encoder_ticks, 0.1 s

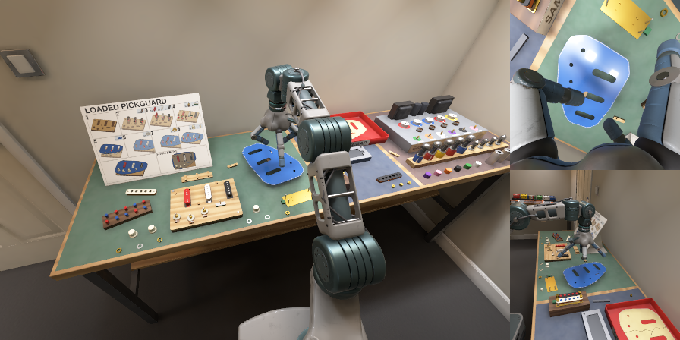R joints 15 -24 43 48 -18 89 -70, 699 53 124, 0 0 -100, -10 99 0, 46, tips 0 -33 131, 122 0 139, 0 32 129, -123 0 139. Torso joints 474. Base. Head -3 44. Camera 22 160 650, 72 -3 -69, -5 -100 0
2224,1773,2538,2589,1848,3066,1257,46,0,-33,131,122,0,139,0,32,129,-123,0,139,474,0,0,2048,2018,2548

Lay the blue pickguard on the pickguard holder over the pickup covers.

2293,1697,2590,2527,1741,3072,1184,50,0,-35,130,124,0,138,0,35,130,-124,0,138,474,0,0,2048,2019,2548
